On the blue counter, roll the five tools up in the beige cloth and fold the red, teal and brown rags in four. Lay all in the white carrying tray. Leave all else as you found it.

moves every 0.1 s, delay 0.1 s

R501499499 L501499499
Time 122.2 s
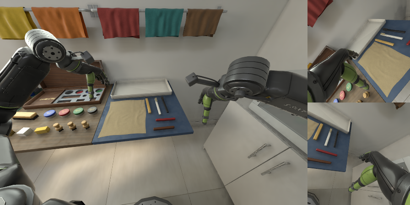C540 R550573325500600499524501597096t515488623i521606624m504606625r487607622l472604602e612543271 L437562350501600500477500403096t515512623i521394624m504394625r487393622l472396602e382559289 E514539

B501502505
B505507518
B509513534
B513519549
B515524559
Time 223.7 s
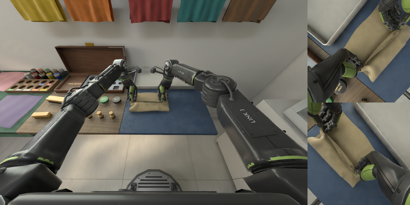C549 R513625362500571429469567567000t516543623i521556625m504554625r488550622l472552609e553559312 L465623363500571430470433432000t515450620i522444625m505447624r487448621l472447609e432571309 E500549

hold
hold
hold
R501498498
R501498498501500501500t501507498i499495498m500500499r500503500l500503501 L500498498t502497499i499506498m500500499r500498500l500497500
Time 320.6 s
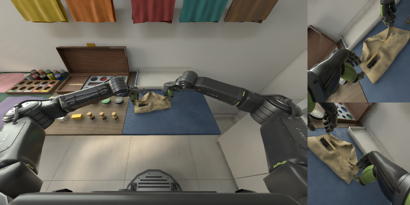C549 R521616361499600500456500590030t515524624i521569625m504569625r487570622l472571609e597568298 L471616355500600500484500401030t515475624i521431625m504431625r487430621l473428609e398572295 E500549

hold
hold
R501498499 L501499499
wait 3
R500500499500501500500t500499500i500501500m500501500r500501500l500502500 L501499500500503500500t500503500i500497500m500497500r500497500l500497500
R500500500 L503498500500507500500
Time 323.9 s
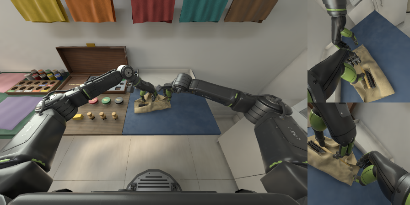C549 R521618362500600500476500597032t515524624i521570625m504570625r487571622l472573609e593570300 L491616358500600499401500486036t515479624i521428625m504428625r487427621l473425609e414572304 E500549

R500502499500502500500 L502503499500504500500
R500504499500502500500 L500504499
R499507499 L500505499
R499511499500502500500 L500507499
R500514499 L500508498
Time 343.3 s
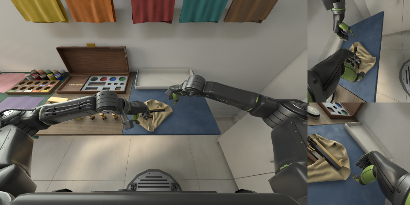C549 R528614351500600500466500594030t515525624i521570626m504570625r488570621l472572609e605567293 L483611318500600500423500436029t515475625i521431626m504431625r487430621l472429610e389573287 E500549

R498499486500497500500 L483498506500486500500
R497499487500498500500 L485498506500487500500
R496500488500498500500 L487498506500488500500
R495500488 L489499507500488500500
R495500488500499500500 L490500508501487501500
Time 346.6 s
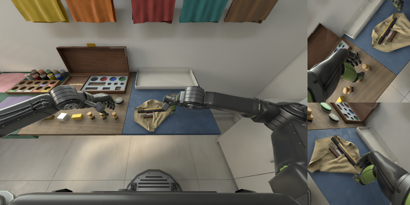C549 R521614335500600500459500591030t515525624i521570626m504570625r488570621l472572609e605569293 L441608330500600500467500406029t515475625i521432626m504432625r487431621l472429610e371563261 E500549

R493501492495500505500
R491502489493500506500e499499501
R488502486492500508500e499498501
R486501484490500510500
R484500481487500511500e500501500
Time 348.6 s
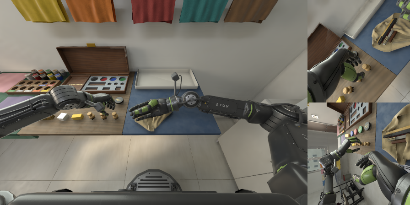C549 R480581310415481451453569555030t515525624i521570626m504570625r488570621l472572609e604572293 L441607330500600500467500406029t515475625i521432626m504432625r487431621l472429610e371563261 E500549

R503481539462520515500e499502500
R507489542461521514500e499503500
R511499545460522513500e499503500
R515506545460522512500e499502500
R518511545460522511500
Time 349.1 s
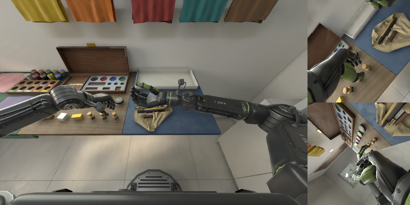C549 R482571335419444515446582517030t515525624i521570626m504570625r488570621l472572609e603573293 L441607330500600500467500406029t515475625i521432626m504432625r487431621l472429610e371563261 E500549

R520514543460522511500
R521517538461521511500e497499503
R521522532462520510500e498500502
R522526526462519509500e497498503
R521528519462519509500e498496503
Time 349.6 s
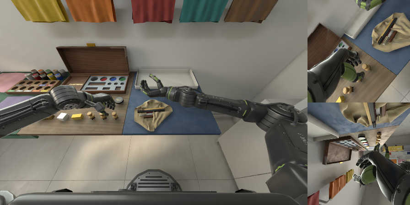C549 R493582360449467579430570484030t515525624i521570626m504570625r488570621l472572609e602572294 L441607330500600500467500406029t515475625i521432626m504432625r487431621l472429610e371563261 E500549

R519529511463518508500e497497503
R517527504464516507500e497497503
R515525499465515507500e498496503
R512522494466514507500e498496503
R509520489468513507500
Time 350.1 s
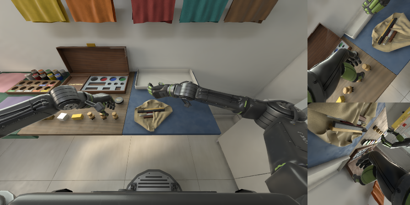C549 R504600366480526594414541470030t515525624i521570626m504570625r488570621l472572609e601571296 L441608330500600500467500406029t515475625i521432626m504432625r487431621l472429610e371563261 E500549

R508517485469512506500
R506513482470511505500
R504509480472510504500
R502507478473508504500
R501504478475507504500
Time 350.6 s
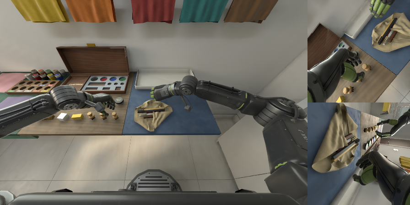C549 R508610357493573568404515475030t515525624i521570626m504570625r488570621l472572609e599569297 L441608330500600500467500406029t515475625i521432626m504432625r487431621l472429610e371563261 E500549

R500502479477506503500
R499499479480505503500
R499497480482504503500e499495502
R500496482483503502500
R500495484485503501500
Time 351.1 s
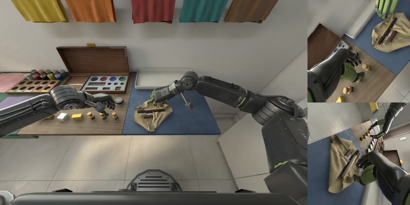C549 R508612344493594533402500482030t515525624i521570626m504570625r488570621l472572609e599568298 L441608330500600500467500406029t515475625i521432626m504432625r487431621l472429610e371563261 E500549

R499495486488502501500
R499496488490501501500
R500496491492501501500
R500497493495501501500
R500497496497501501500
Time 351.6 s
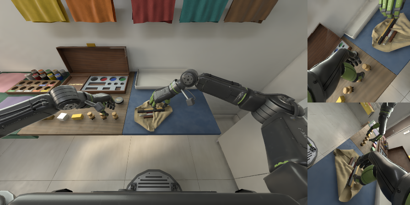C549 R507610337492599512401494486030t515525624i521570626m504570625r488570621l472572609e598567299 L441607330500600500467500406029t515475625i521432626m504432625r487431621l472429610e371563261 E500549

hold
R501499499
hold
hold
R500503499t500498500i500502499m500502500r500502500l500502500
R500507499
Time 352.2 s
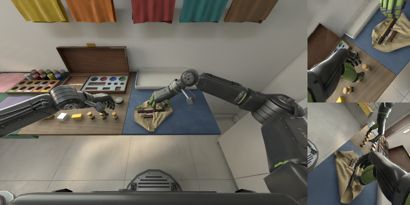C549 R507610336492599510401493487030t515525624i521570626m504570625r488570621l472572609e598567298 L441607330500600500467500406029t515475625i521432626m504432625r487431621l472429610e371563261 E500549

R499510498t500498500
R499511499
R498513499500499500500e497504501
R498514499e497503501
R499512499
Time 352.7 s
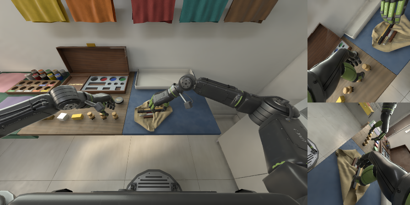C549 R506617336492599509401493486034t515522624i521572625m504572625r488572621l472574609e597570298 L441607330500600500467500406029t515475625i521432626m504432625r487431621l472429610e371563261 E500549

R499511499
R499510498
R500507498
R500503499
hold
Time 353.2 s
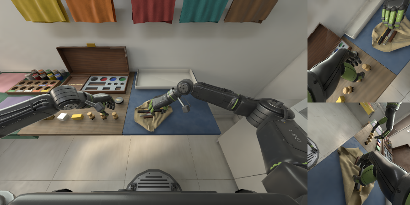C549 R506622335492599509401493486034t515522624i521572625m504572625r488572621l472574609e596573298 L441608330500600500467500406029t515475625i521432626m504432625r487431621l472429610e371563261 E500549

hold
R501499499
hold
R501501499
R502503499
R502504499
R502504499
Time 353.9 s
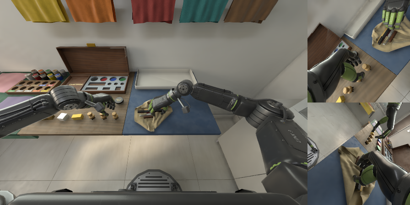C549 R506624335492599509401493486034t515522624i521572625m504572625r488572621l472574609e596573298 L441608330500600500467500406029t515475625i521432626m504432625r487431621l472429610e371563261 E500549

R501504498
R501503498
hold
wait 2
Rt501503501i500496501m500496500r500496500l500496500
hold
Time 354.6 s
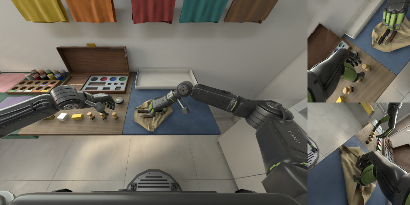C549 R506625335492599510401493486034t514523624i521572625m504572625r488572621l472574609e596574298 L441608330500600500467500406029t515475625i521432626m504432625r487431621l472429610e371563261 E500549

Rt501501500i499500500m500499500r500495500l500494500
Rt501509498i499496499m500497499r500494500l500494500
Rt502514497i500493498m501495499l500495500
R501501499
Rt501511497i500494499m500496499r500498500l501498500
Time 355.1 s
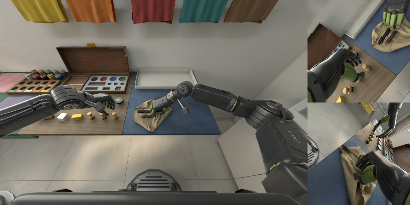C549 R506625335492599509401493486019t515532623i521565625m504566625r488563621l472566609e596574298 L441608330500600500467500406029t515475625i521432626m504432625r487431621l472429610e371563261 E500549

Rt501509497i500495499m500496499r500498500l501498500
Rr500497501l500498500
Rt500504499i500497499m500497500l500497500
Rt500503500i500497500m500498500r500497500
Rm500498500l500498500
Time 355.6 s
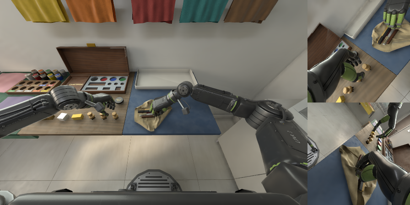C549 R506625335492599510401493486000t517545620i521558623m504560624r488560622l472562609e596574298 L441608330500600500467500406029t515475625i521432626m504432625r487431621l472429610e371563261 E500549

Rt500504499i499496499m500498500r500498500l500498500
Ri499495499m500497500r500497500l500497500
Rt500505498
Ri500494498
Rt501506498m500498500r500498500l500499500
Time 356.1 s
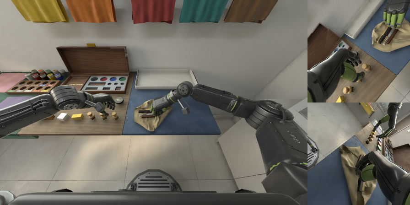C549 R506625335492599510401493486000t516545621i520558624m504557624r488556621l472558609e596574298 L441608330500600500467500406029t515475625i521432626m504432625r487431621l472429610e371563261 E500549

Ri500494498l500499500
hold
Rt501507498i500493498l500499500
Rm500499499l500499500
Rr500499501l500499500
Rt500507497m500498499l500499500
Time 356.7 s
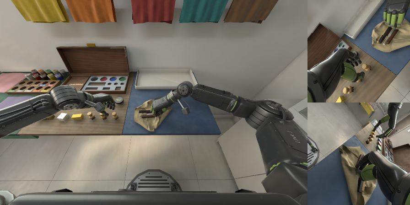C549 R506625335492599510401493486000t516546621i521558625m504555624r488554621l472556609e596574298 L441608330500600500467500406029t515475625i521432626m504432625r487431621l472429610e371563261 E500549

Rm500498500r500499500
hold
Ri499492497l500499500
hold
hold
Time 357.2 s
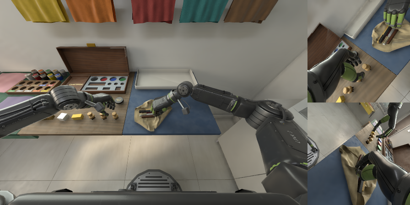C549 R506625335492599510401493486000t516546621i521558625m504554624r488553621l472555609e596574298 L441608330500600500467500406029t515475625i521432626m504432625r487431621l472429610e371563261 E500549

R501497498499502500500t501508497
R502493498498504500500
R502489497498505500500r500499500
R502487497498506500500m500498499
R503489497497508500500
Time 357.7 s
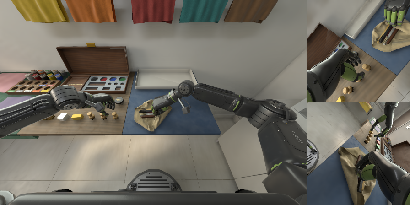C549 R506622334492599507401493493000t516546621i521558625m504554624r488553621l472555609e597573297 L441608330500600500467500406029t515475625i521432626m504432625r487431621l472429610e371563261 E500549

R504492496497509501500
R505494495497511503500
R506494494496513504500
R508494494496515505500
R509495494496516506500
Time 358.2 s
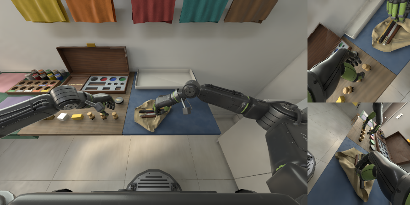C549 R509619332489599503402489514000t516546621i521558625m504554624r488552621l472555609e602571294 L441608330500600500467500406029t515475625i521432626m504432625r487431621l472429610e371563261 E500549

R509496493496516507500e517498485
R508496493496516507500
R508497494496515506500
R508498494496515506500
R508499494496514505500
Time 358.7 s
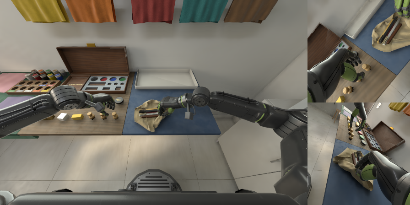C549 R512617329478598500412480543000t516546621i521558625m504554624r488552621l472555609e611571286 L441608330500600500467500406029t515475625i521432626m504432625r487431621l472429610e371563261 E500549

R508501493495514505500
R508502493495514505500
R509502494495514505500
R509503494495514505500
R509504493494514506500
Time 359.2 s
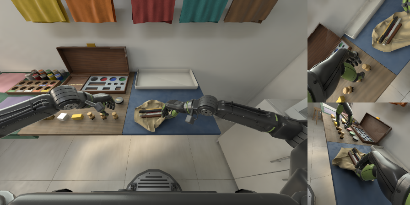C549 R517618326468595498429478567000t516546621i521558625m504554624r488552621l472555609e617573278 L441608330500600500467500406029t515475625i521432626m504432625r487431621l472429610e371563261 E500549

R509504493495514506500
R509505494495514505500
R509504494495513505500
R508504494495512505500
R507504495495511504500
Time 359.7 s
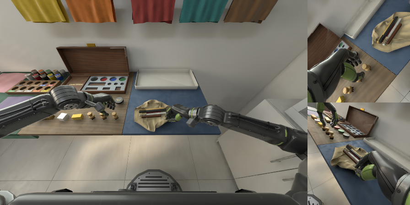C549 R521621323458591498451479585000t516546621i521558625m504554624r488552621l472555609e621577270 L441608330500600500467500406029t515475625i521432626m504432625r487431621l472429610e371563261 E500549

R506504495496509503500
R506503496497508503500
R505502496498506502500
R502500498499504501500
R501500499
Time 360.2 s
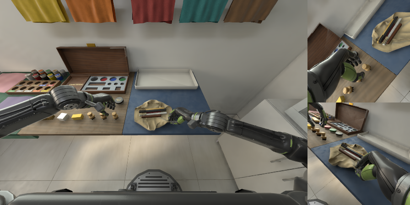C549 R524622321454589499465482592000t516546621i521558625m504554624r488552621l472555609e622580264 L441608330500600500467500406029t515475625i521432626m504432625r487431621l472429610e371563261 E500549

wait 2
R500499499
hold
R500499499500500501500 L504499500500499500500t500499500i500501500m500501500r500501500l500501500
R501499499499500503500 L514500500500497500500
R502499499499501505500 L524502500500495500500
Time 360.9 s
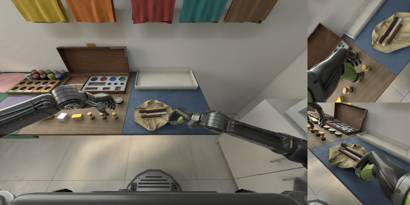C549 R524622321453588499466482592000t516546621i521558625m504554624r488552621l472555609e622580264 L442608330500600500468500405028t515475625i521432626m504432625r487432621l472430610e371563262 E500549

R503499498499502507500 L532503500500493500500e518511532
R503499498499502508500 L537503499500491500500
R503499498499502509500 L540503499500490500500
R502499498499502509500 L540504500500491500500
R502499498499501508500 L538504500500492500500
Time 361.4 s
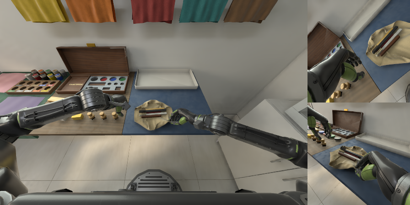C549 R524622320440580499472480594000t516546621i521558625m504554624r488552621l472555609e624579259 L461610330500600500483500402027t515474625i521433626m504433625r487432621l472430610e382570279 E500549

R502498498499501507500 L535505500501492500500
R501499498499501506500 L533506500501493500500
R500499499499501504500 L532507499500494500500e534509523
R500499499 L532509499500494500500e535508521
R500499499500500501500 L531510501501494500500
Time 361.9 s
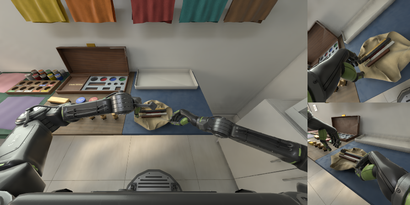C549 R524622320432574499476479595000t516546621i521558625m504554624r488552621l472555609e625579256 L479614331500600500496500400027t515474625i521433626m504433625r487432621l472430610e401578295 E500549

L530511500501494500500
L528511500501495500500
L526510500501495500500
L522509499501496500500
L517507499501497500500
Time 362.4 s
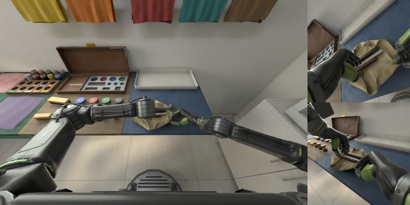C549 R524622320432573499476479595000t516546621i521558625m504554624r488552621l472555609e625579256 L495620332499600501507501400027t515474625i521433626m504433625r487432621l472430610e419584302 E500549

L512504500501498499500
L506502499500499499500
L500500499
L499499499500500500500
hold
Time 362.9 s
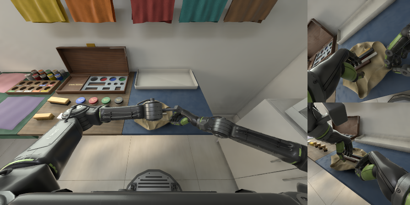C549 R524622320432573499476479595000t516546621i521558625m504554624r488552621l472555609e625579256 L499622332500600502509502400027t515474625i521433626m504433625r487432621l472430610e426586303 E500549

hold
hold
R498499499 L498499500
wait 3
L499501498
L499503497
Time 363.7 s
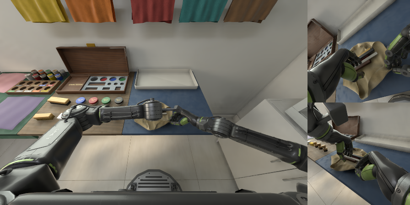C549 R524622320432573499476479595000t516546621i521558625m504554624r488552621l472555609e625579256 L499622332500600502509502400027t515474625i521433626m504433625r487432621l472430610e425586303 E500549

L498505497e499499500
L498505497
L499504498
L499504498
hold
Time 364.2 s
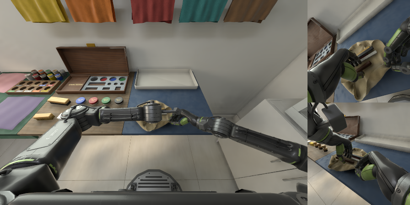C549 R524622320432573499476479595000t516546621i521558625m504554624r488552621l472555609e625579256 L499624331500600502509502400027t515474625i521433626m504433625r487432621l472430610e425586303 E500549

hold
hold
hold
hold
hold
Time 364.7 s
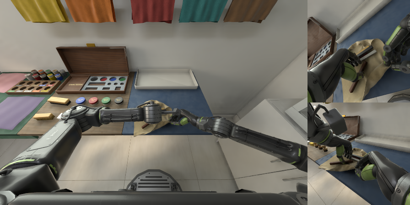C549 R524622320432573499476479595000t516546621i521558625m504554624r488552621l472555609e625579256 L499625331500600502509502400027t515474625i521433626m504433625r487432621l472430610e425587303 E500549

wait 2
L499496498500499500500i500499500m500499500r500499500l500499500
L499493498
L499492498500498500500
L497493497500497500500
L496496496500494500500
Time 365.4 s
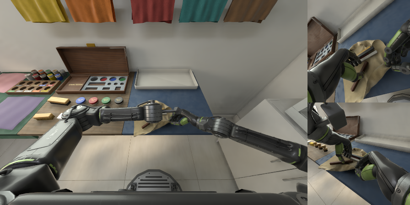C549 R524622320432573499476479595000t516546621i521558625m504554624r488552621l472555609e625579256 L499623330500600502512502401028t515474625i521432626m504432625r487431621l472429610e425586303 E500549

L495498496500492500500
L495499495500489499500
L494499493500486499500e507500502
L493500493500485500500e508494505
L493500494500485500500e506481510
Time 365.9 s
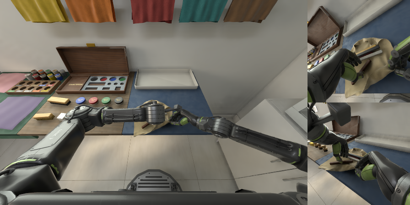C549 R524622320432573499476479595000t516546621i521558625m504554624r488552621l472555609e625579256 L496622328500600502531501405028t515474625i521432626m504432625r487431621l472429610e428587303 E500549

L495500495500487500500e505477511
L495500496500490500500e505479509
L496501497500494500500e503488505
L498502498500496500500e503494503
L499503498500497500500e503496502
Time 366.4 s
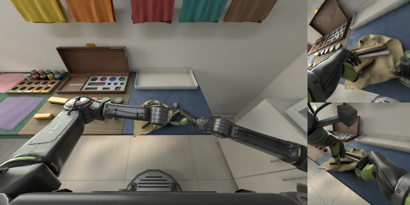C549 R524622320432573499476479595000t516546621i521558625m504554624r488552621l472555609e625580256 L494623326500600502549502413028t515474625i521432626m504432625r487431621l472429610e430578307 E500549

L499505498500497500500e502496502
L498505499e502497501
L498505499500498500500e501497501
L499504499e502495502
L500503499500499500500e502493503
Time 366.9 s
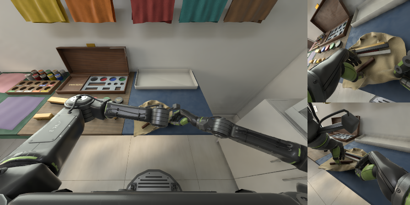C549 R524622320432573499476479595000t516546621i521558625m504554624r488552621l472555609e625580256 L493626326500600502553502415028t515474625i521432626m504432625r487431621l472429610e431577308 E500549

L499501499
hold
hold
Lt500496499i500502500m500501500r500506500l500506500
L500500499t500491498i500504499m500502500e501494502
L500501499t500497499i500502499m500501500r500505500e502491503
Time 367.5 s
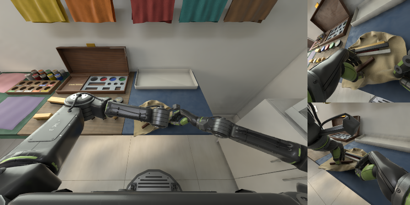C549 R524622320432573499476479595000t516546621i521558625m504554624r488552621l472555609e625579256 L493627326500600502554502416027t515474625i521432626m504432625r487433622l472431610e432575309 E500549

Lt500495499i500503499m500501499l500502500e501493502
Lt500502500i500500501m500501500r500502500l500502500
Lt500497500i500502500r500501500
Lt501493499i500504499m500502500r500501500
Lt501491498i500505499m500503499r500501500l500501500
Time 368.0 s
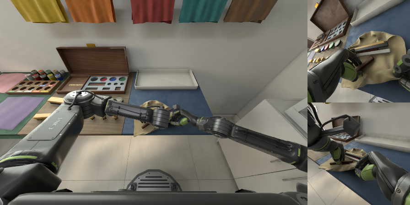C549 R524622320432573499476479595000t516546621i521558625m504554624r488552621l472555609e625580256 L494628326500600502554502416018t515468623i521436625m504434625r487438621l472437610e432572310 E500549

L499500499m500503499r500502500l500502500
Lt500495498i500504499m500503499r500502500
Lm500502500r500502500
hold
Li499504499r500502499
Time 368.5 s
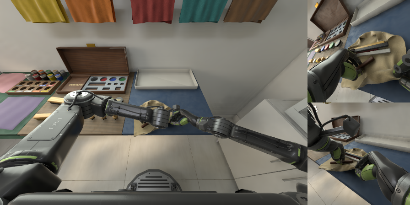C549 R524622320432573499476479595000t516546621i521558625m504554624r488552621l472555609e625580256 L494628326500600502554502416010t516463622i521438625m504438624r487440622l472439610e432572310 E500549

L499499499l500501500
L499497499t500495499
L499494500e499490503
L499491500i500505499m500501500e501485504
L500490500t501494498e501487503
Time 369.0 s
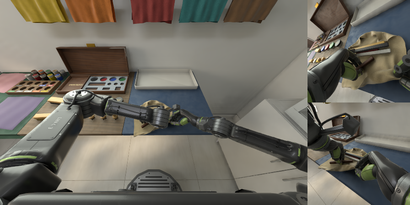C549 R524622320432573499476479595000t516546621i521558625m504554624r488552621l472555609e625580256 L493627326500600502554502416010t515463623i520438625m504438624r487441621l472440610e432570310 E500549

L500490502500501500500l500501500e500486503
L499490504500502500500m500501500e499484503
L500490506500505500500e497481503
Re500497502 L501490508500508500500e496481502
L501491510500510500500i500506498e495486500
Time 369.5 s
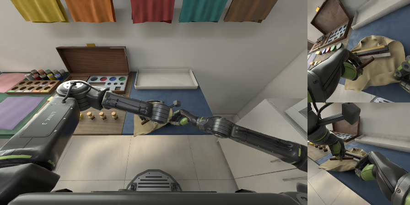C549 R524621320432573499476479595000t516546621i521558625m504554624r488552621l472555609e625579256 L494621328500600502550502414010t516463623i521438625m504439625r487441621l472441610e432561312 E500549

L501492512500511500500t500494498e493490499
L501494512500510500500e493493499
L501495512500510500500i500505499e492494499
L502497511500509500500e494495500
L502499511500508500500e495496499
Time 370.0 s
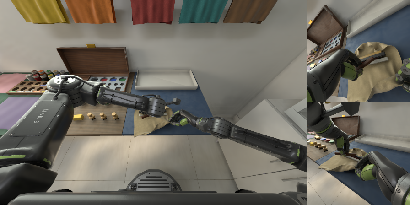C549 R524623320432573499476479595000t516546621i521558625m504554624r488552621l472555609e625579256 L495619334500600502533502406010t516463623i521439625m504439625r487441621l472441610e428557311 E500549

L501500511500508500500e495499499
L501500513501508499500e493504498
L500505512500508500500
L501501513501508500500
L501503511501507500500
